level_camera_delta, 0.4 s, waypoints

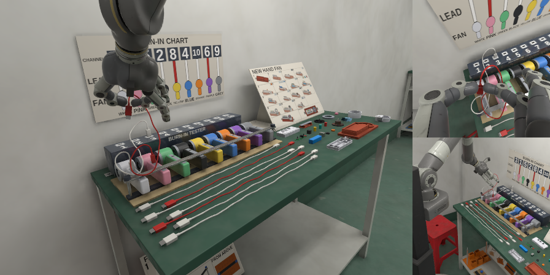R -206 105 608, -35 68 65, 94 21 29, 8, tips 0 -18 159, 30 95 176, 0 13 160, -30 94 176. Base. Camera 341, -2 33 94, 100 7 0

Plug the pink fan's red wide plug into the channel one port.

R446516568532483495492t500509495i500500500m500485492r500501500 B500500500
